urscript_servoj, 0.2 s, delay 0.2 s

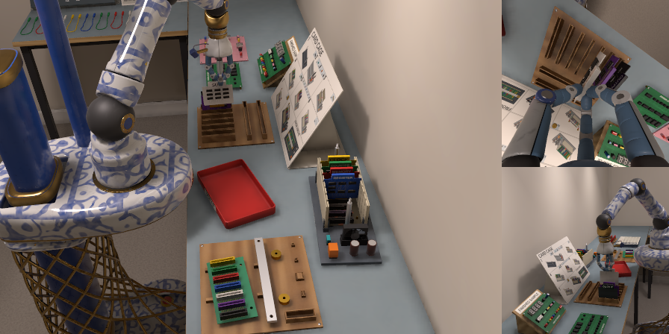R joints -55 41 8 82 -7 61 -26, 327 449 159, -2 -7 -100, 0 100 -7, 5, tips 0 -13 146, 7 6 145, -7 6 145. Torso joints 575. Base. Camera 320 -1063 1003, 5 78 -63, 100 -9 -3
servoj([-0.9545, 0.7229, 0.1346, 1.4379, -0.1217, 1.0568, -0.4520])
rq_move(246)
set_thumb([0.000, -0.013, 0.146])
set_index([0.007, 0.006, 0.145])
set_middle([-0.007, 0.006, 0.145])
set_torso([0.575])
set_base([0.000, 0.000, 0.0000])

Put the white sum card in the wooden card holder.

servoj([-0.9954, 0.7763, 0.1092, 1.4260, -0.1073, 1.0106, -0.4428])
rq_move(255)
set_thumb([0.000, -0.003, 0.141])
set_index([0.000, -0.001, 0.140])
set_middle([0.000, 0.000, 0.140])
